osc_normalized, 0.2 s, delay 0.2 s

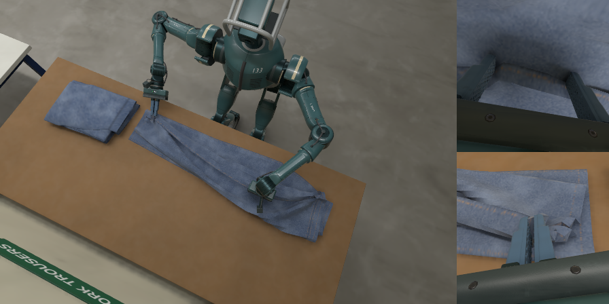R 417 -352 61, 84 21 -49, 25 -97 1, 6. L 572 281 22, 0 0 -100, -1 -100 0, 88. Base. Camera 797 221 1181, -29 -13 -95, -41 91 0

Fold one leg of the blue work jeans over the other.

[0.000, 0.000, 0.000, 0.000, 0.000, 0.000, 0.87, -0.076, -0.002, 0.000, 0.000, 0.000, 0.000, -0.60, 0.000, 0.000, 0.000]
